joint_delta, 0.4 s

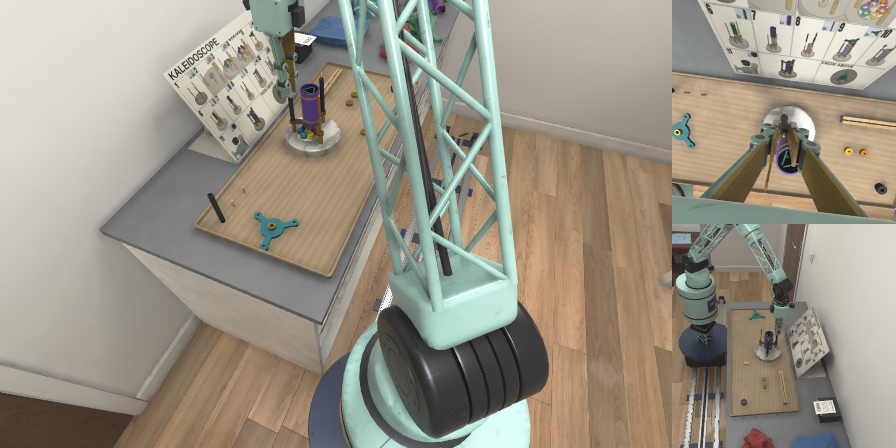R joints 18 37 96 0 48 -48, 795 -242 194, 0 1 -100, 50 -87 -1, 18. Torso joints 79. Base. Camera 37 166 718, 46 -35 -82, -61 -79 0

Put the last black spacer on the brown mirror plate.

R500499502500499500510 B500500500
